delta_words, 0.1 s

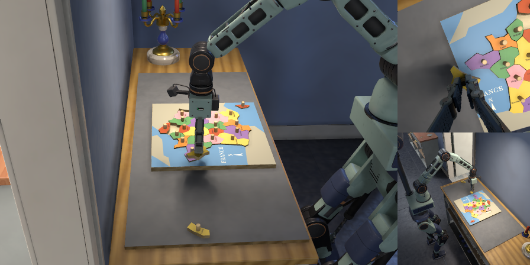R 22 750 1063, 0 100 0, 2 0 100, 10. Base. Camera 1650, 2 55 83, 100 -3 0

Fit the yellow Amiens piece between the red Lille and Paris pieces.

R left 22 away 52 ccw 9 close 10
